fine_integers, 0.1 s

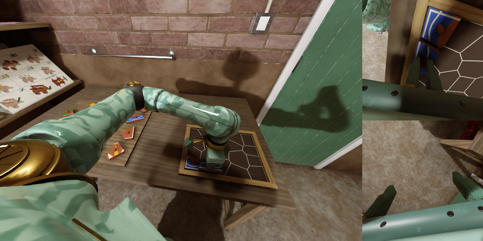R 402 -364 1000, 1 1 -100, 42 91 1, 110. L 423 105 862, -1 0 -100, 86 51 -1, 12. Base. Head 37 42. Camera 173 50 1287, 59 45 -67, 60 -80 0
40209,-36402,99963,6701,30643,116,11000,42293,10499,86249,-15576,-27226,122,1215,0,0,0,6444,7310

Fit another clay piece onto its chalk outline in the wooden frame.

40199,-36402,99968,6703,30641,117,11000,42337,10489,85801,-15590,-27236,112,29,-3,6,2,6442,7311
